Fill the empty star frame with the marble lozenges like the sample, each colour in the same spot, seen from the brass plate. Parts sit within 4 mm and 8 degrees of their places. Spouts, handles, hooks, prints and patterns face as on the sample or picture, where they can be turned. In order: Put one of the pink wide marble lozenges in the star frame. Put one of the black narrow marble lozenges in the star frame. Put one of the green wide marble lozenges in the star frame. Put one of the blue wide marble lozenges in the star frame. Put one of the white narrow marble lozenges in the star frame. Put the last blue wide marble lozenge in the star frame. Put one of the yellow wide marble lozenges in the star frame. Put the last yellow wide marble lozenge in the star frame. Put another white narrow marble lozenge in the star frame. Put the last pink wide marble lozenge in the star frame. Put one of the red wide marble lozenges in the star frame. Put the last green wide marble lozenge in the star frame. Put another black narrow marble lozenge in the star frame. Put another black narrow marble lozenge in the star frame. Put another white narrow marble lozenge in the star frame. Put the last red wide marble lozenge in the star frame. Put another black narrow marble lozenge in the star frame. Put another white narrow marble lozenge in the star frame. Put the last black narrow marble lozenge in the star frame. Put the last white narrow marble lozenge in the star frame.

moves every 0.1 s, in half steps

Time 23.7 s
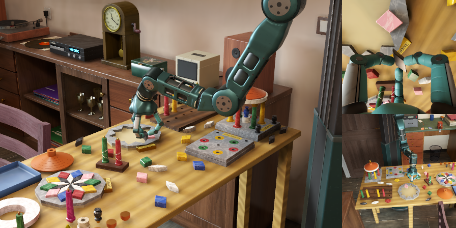C522 R474679655501600500561500421022t500481636i517510636m483510637e545628609

R443504585499478502500i495497497m504497497
R452510572499480502500m504497497
R467514550502486501500m504497497
R479518529502490501500m504497497
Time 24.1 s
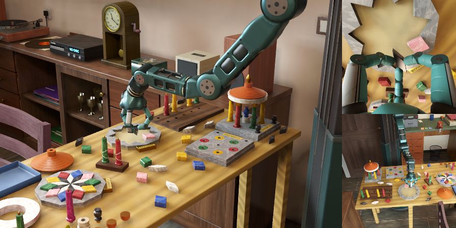C522 R465681669501600500571499429022t500481636i517510636m483510637e534619620

R488514511m504497497
R496508502m504497497
Rm504497497
hold
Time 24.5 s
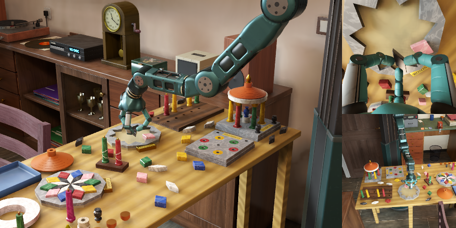C522 R464683669500600500572500430022t500481636i517510636m483510637e532618622

hold
R500504500500508500500
R500510500500516500500
R498516499
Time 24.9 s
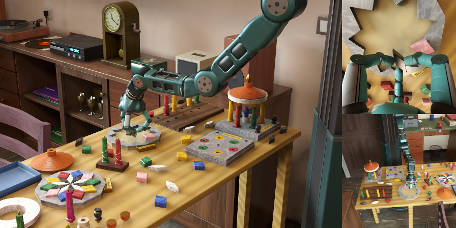C522 R464684670500600500567500426022t500481636i517510636m483510637e532617622

R500520497500504500500
R501518498
R500514500
R500510500
